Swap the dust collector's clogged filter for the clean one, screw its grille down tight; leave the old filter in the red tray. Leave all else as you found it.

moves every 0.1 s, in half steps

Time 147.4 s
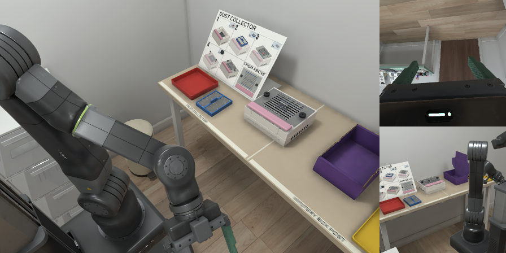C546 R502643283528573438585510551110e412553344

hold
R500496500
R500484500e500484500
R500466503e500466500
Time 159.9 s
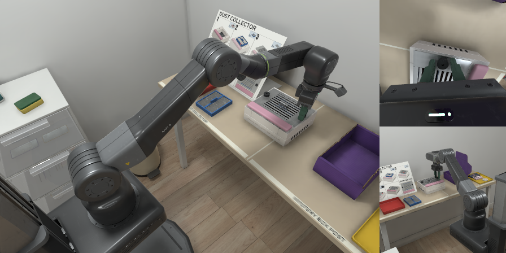C546 R594671421500600500434500425033e510588390

R497498500500616500500
R498498499500616497500
R498498499500616497500
R497498500500608500477
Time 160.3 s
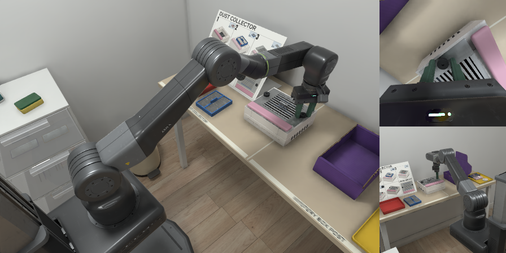C546 R595671421500600500400500502033e510588390

R497498500500568500500
R498498499500526500500
hold
hold
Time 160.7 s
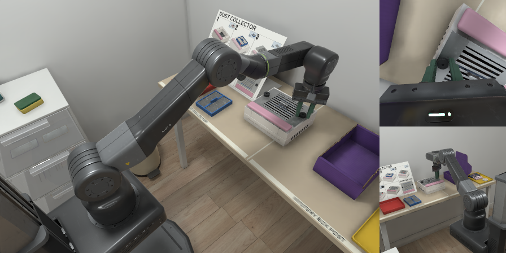C546 R594671421500600500405500533024e510588390

hold
R497498500500490500500
R497498500500450500500
R497498500500408500500
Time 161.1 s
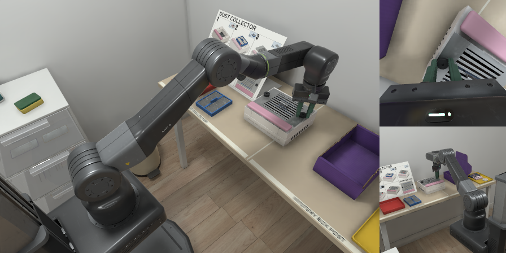C546 R594671421500600500401500517024e510588390

R498498499500388500500
R498498499500384500500
R498498499500382500500
R497498500500382500500
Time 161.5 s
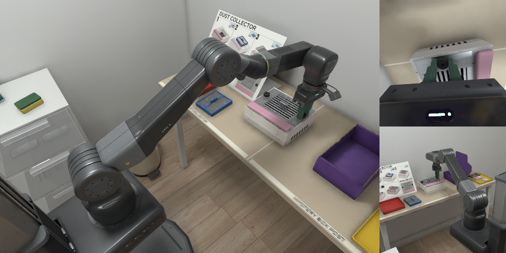C546 R594671421500600500423500436024e510588390

R497498500502384501500
R497498500502384501500
R498498499500384500500
R498498499500382500500
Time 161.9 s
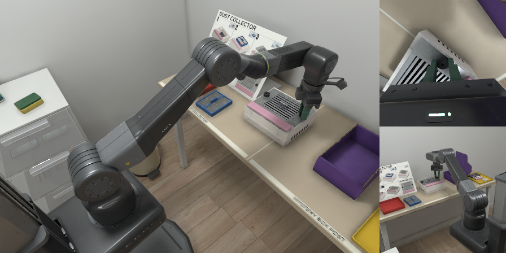C546 R594671421500600500499500400024e510588390

R498498499500382500500
R498498499500384500500
R497498500500384500500
R497498500500384500500
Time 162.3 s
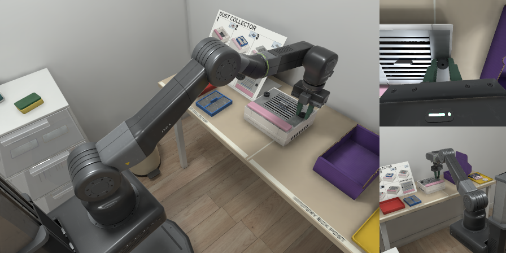C546 R594671421500600500577500436024e510588390

R497498500500382500500
R498498499499382502500
R498498499499384502500
R498498499500384500500
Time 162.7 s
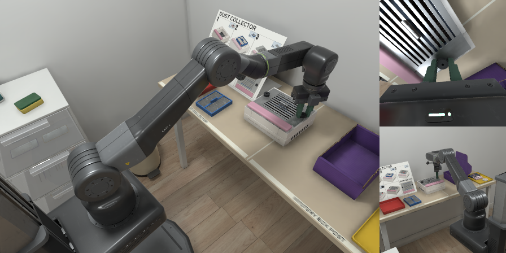C546 R594671421500600500598500518024e510588390

R498498499500382500500
R498498499500382500500
R498498499500384500500
R498498499500392500510
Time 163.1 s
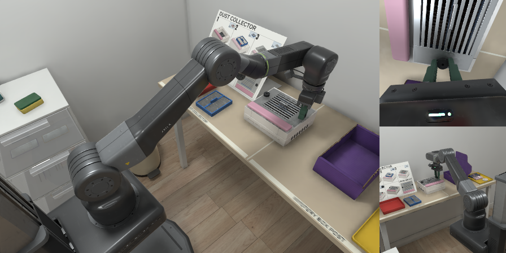C546 R594671421500600500549500587024e510588390

R498498499500432500509
R498498499500476500500
hold
hold
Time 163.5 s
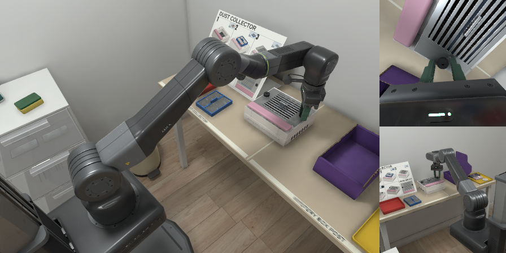C546 R595671421500600500520500598033e510588390

R497498500500500500500
hold
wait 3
R497498500500548500500
R497498500500598500500
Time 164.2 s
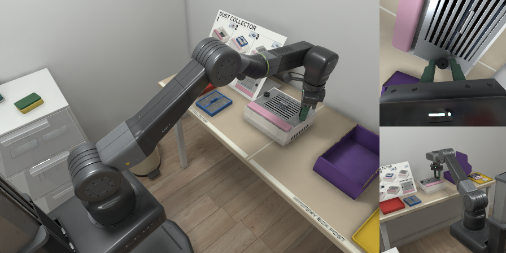C546 R595671421500600500544500590033e510588390

R497498500500616500500
R498498499500616500500
R498498499500616500500
R497498498500618500500
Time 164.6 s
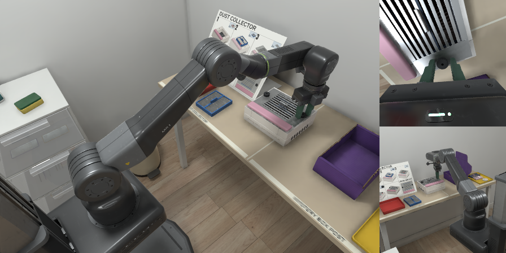C546 R595671421500600500597500524033e510588390

R496498499500618500500
R497498500500616500500
R497498500500616500500
R497498500500616500500
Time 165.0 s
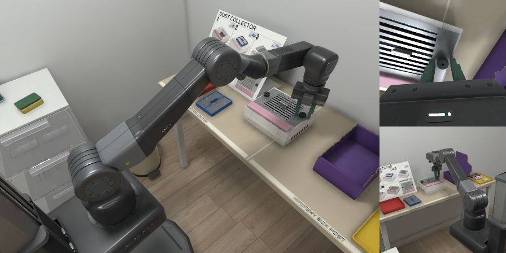C546 R594671421500600500580500440033e510588390

R498498499500616500500
R498498499500618500500
R498498499500618500500
R497498500500616500500
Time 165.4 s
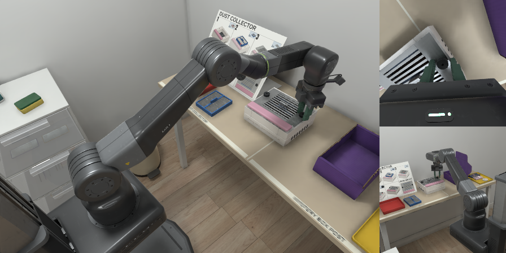C546 R595671421500600500505500400033e510588390

R497498500500616500500
R497498500500616500500
R498498499500616500500
R498498499500618500500
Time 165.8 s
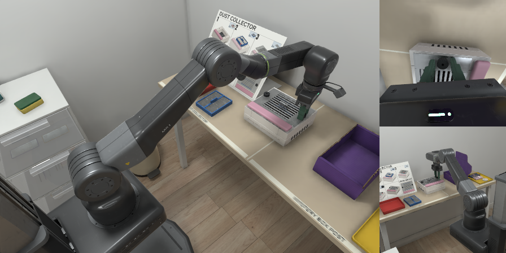C546 R595671421500600500427500432033e510588390

R497498500498618499500
R497498500498616499500
R497498500501616498500
R498498499501608498477
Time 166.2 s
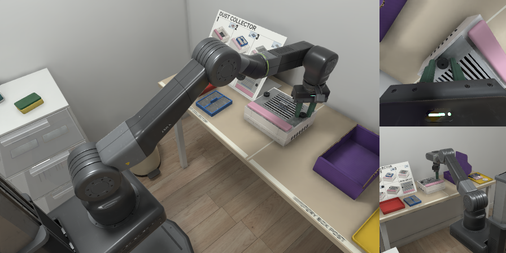C546 R594671421500600500401500512033e510588390

R498498499500568500500
R497498500500524500500
R497498500500504500500
hold
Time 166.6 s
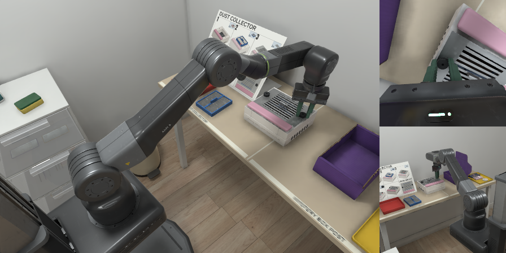C546 R594671421500600500405500532023e510588390

R498498499
R498498499500492500500
R498498499500450500500
R498498499500408500500
R498498499500388500500
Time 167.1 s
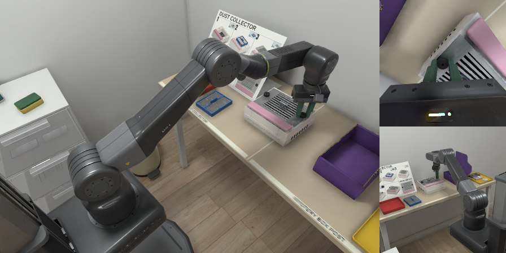C546 R594671421500600500400500497023e510588390

R498498499500384500500
R498498499500382500500
R498498499500382500500
R498498499500384500500
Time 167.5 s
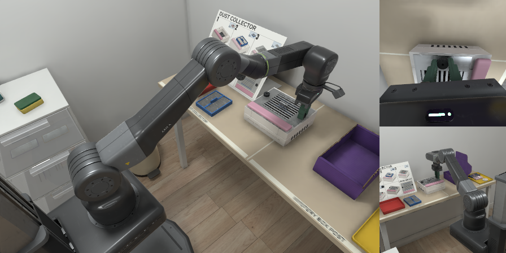C546 R594671421500600500439500421023e510588390

R498498499500384500500
R498498499500384500500
R498498499500382500500
R498498499499382502500
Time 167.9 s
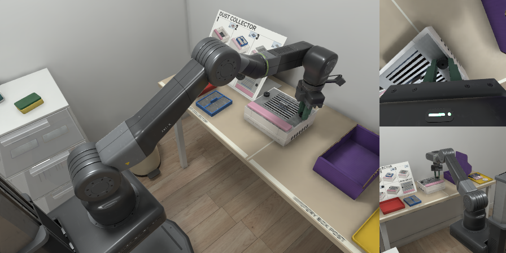C546 R594671421500600500521500402023e510588390

R498498499499384502500
R498498499500384500500
R498498499500382500500
R497498500500382500500
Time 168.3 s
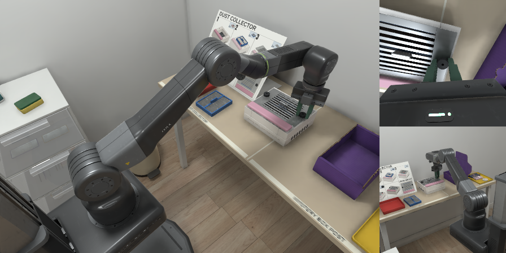C546 R594671421500600500589500454023e510588390

R497498500500384500500
R497498500499384502500
R498498499499384502500
R498498499499382502500
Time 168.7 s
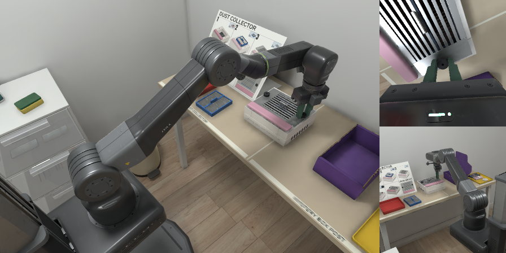C546 R594671421500600500592500539023e510588390

R498498499499382502500
R497498500499384502500
R497498500499392502510
R497498500500432500500
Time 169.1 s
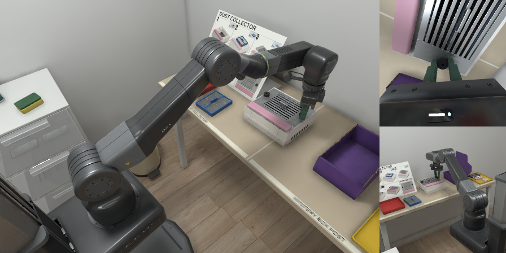C546 R595671421500600500531500595023e510588390

R498498499500476500500
hold
R498498499500500500500
hold
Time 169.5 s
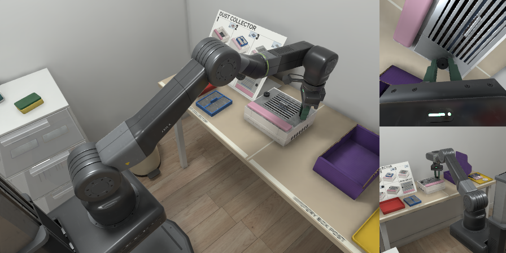C546 R595671421500600500520500598023e510588390

hold
hold
R497498500500508500500
R497498500500548500500
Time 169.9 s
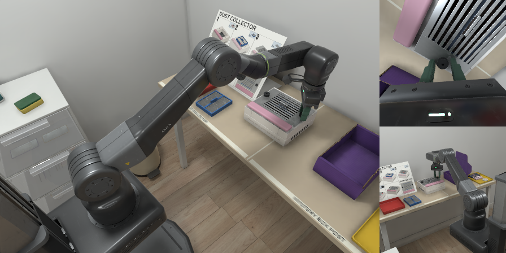C546 R595670421500600500523500597033e510588390

R497498500500592500500
R496498499500612500500
R496498499500616500500
R498498499500618500500
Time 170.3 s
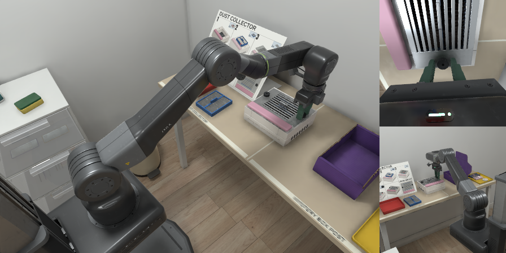C546 R594671421500600500584500554033e510588390

R498498499500618500500
R498498499500616500500
R497498500500616500500
R497498500500618500500
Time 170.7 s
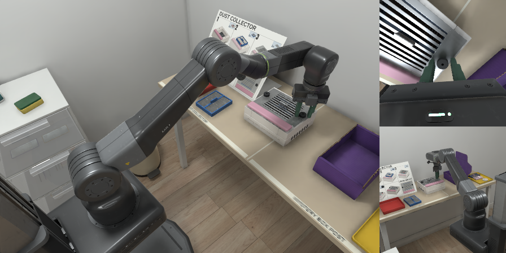C546 R594670421500600500595500470033e510588390

R497498500500618500500
R498498499500616500500
R498498499500616500500
R497498500500616500500
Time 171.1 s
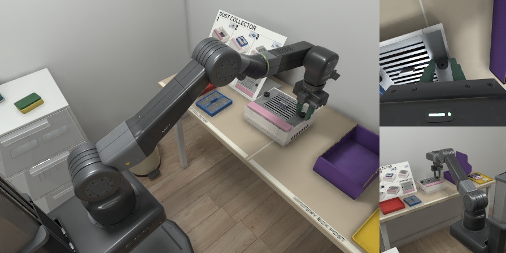C546 R595671421500600500537500407033e510588390

R497498500500616500500
R497498500500618500500
R498498499500618500500
R498498499498616499500
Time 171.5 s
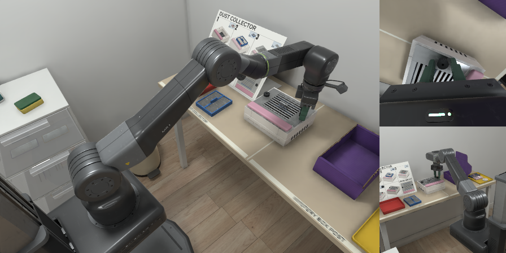C546 R594671421500600500452500412033e510588390

R498498499498616499500
R497498500500616500500
R497498500501616498500
R497498500501618498500
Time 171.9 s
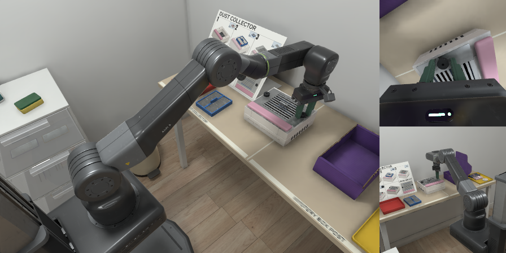C546 R595671421500600500402500480033e510588390

R497498500500610500477
R498498499500568500500
hold
hold
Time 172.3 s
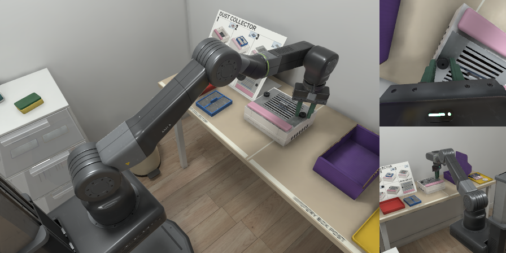C546 R594671421500600500405500532024e510588390

R498498499500500500500
hold
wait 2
R498498499500452500500
R498498499500402500500
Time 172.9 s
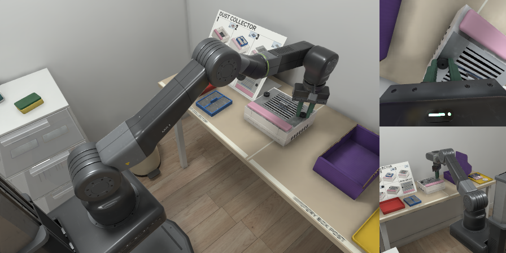C546 R594671421500600500402500519023e510588390

R498498499500384500500
R498498499500384500500
R498498499500384500500
R498498499500382500500
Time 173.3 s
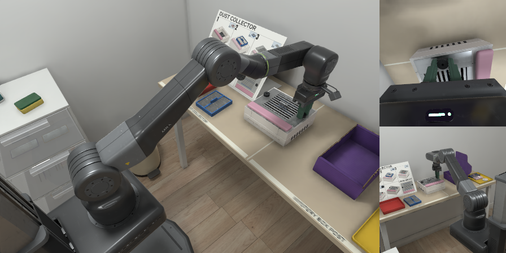C546 R594671421500600500423500437023e510588390

R498498499500382500500
R498498499500384500500
R498498499500384500500
R498498499500384500500
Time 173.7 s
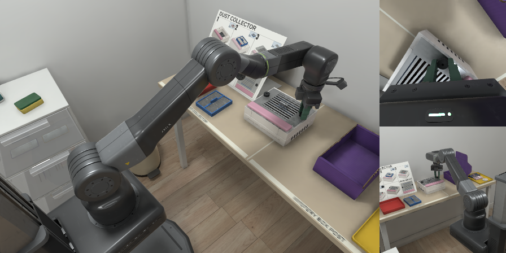C546 R594671421500600500499500400023e510588390

R498498499500382500500
R498498499500382500500
R498498499500384500500
R498498499500384500500
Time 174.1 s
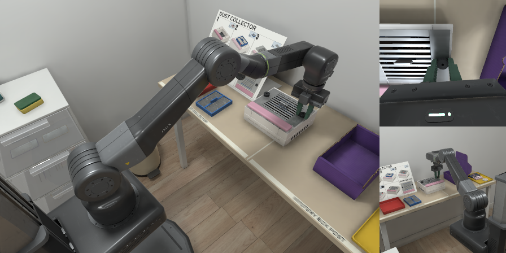C546 R594670421500600500577500436023e510588390

R497498500500382500500
R497498500500382500500
R497498500500384500500
R497498500500384500500
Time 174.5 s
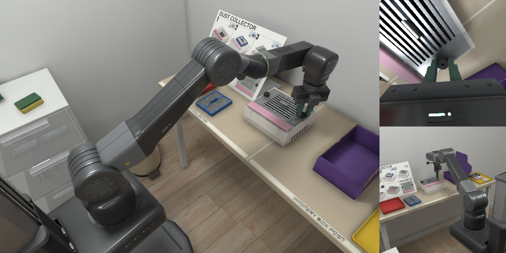C546 R594670421500600500598500518023e510588390

R498498499500382500500
R498498499500382500500
R497498500500384500500
R497496500500392500500
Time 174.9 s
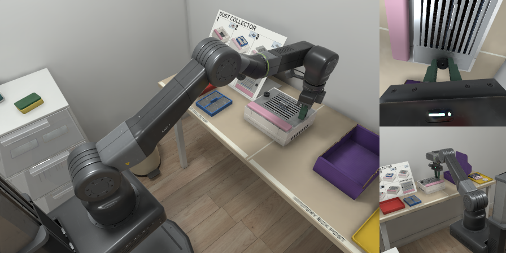C546 R594670421500600500549500587023e510588390

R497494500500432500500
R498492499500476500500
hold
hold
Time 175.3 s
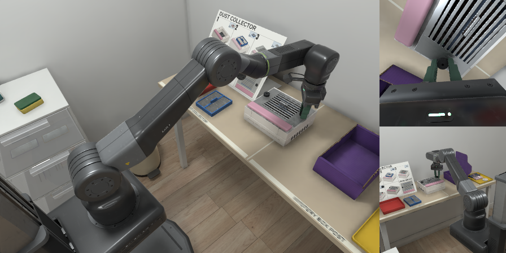C546 R595670421499600500521500598023e510588390

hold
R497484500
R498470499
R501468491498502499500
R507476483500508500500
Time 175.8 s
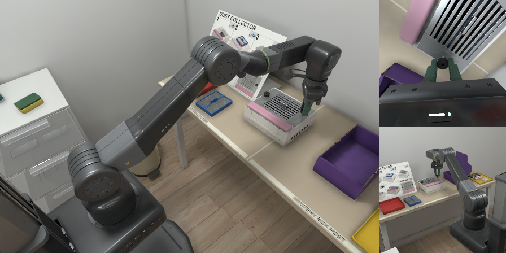C546 R595666421500600500521500598024e510586390

R518492468500524500500
R525508452500542500500
R531518443500554500500
R531524446501560498500
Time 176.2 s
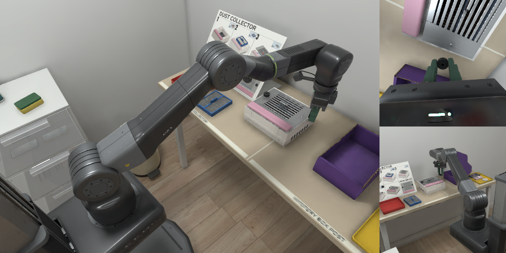C546 R600666411499600500547500588023e513589385

R527548453498570499500
R519570460498578499500
R514578471500570500500
R511568478500552500500
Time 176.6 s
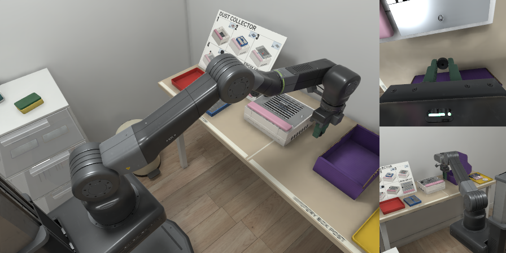C546 R606680402499600500586501552023e519596382

R504552488498530499500
R501536496500512497500
R497524500
R497520500500500500517
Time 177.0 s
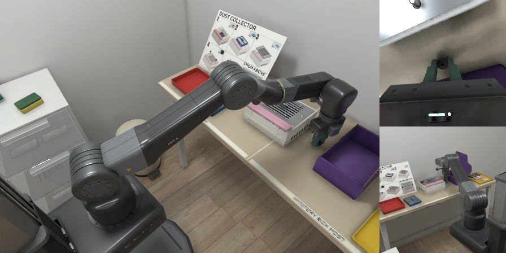C546 R607689401500600500592500539023e520601382

R497510500
hold
hold
hold
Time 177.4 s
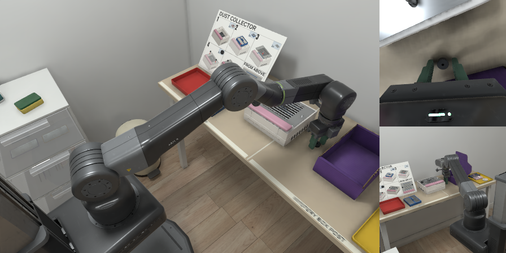C546 R607691401500600500592500539040e521602382

hold
R497480500
R497462500500502500500
R494440505500512500500
R490428510500530500503
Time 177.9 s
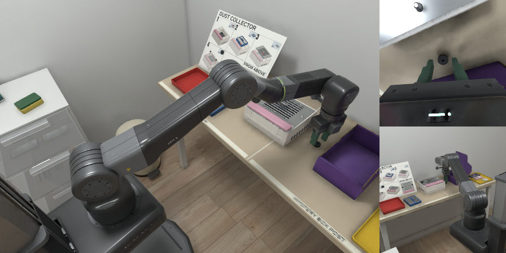C546 R606684401500600500593501535040e519599381

R487420515501558498500
R484424518500582500500
R482432522500594500500
R478442526500598500500
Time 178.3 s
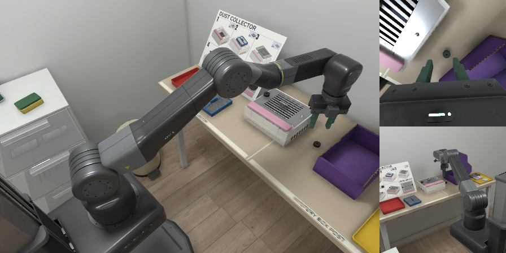C546 R604668405500600500598500481043e515590382

R471452533500598500500
R468460541500598500500
R464470546500600500500
R462478549500600500500
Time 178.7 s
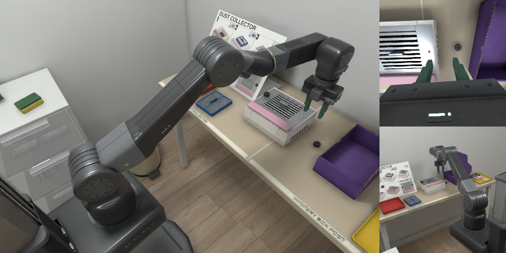C546 R597659414500600500559500419043e510584386

R462484549500600500500
R461486551500598500500
R461492551500598500500
R460494552500600500500
